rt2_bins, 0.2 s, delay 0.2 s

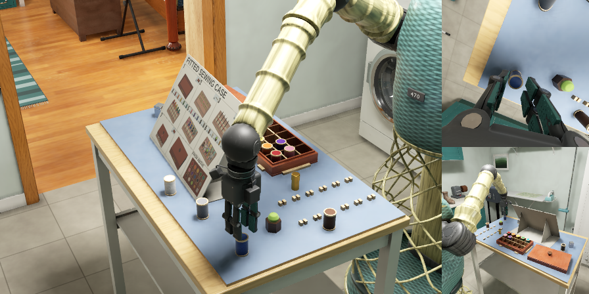R 905 70 94, 0 -1 -100, -100 -4 0, 35. Base. Camera 1631 1028 1032, -49 -70 -51, -81 59 -3

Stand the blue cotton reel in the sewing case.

0 128 128 117 128 128 128 147 128 128 128
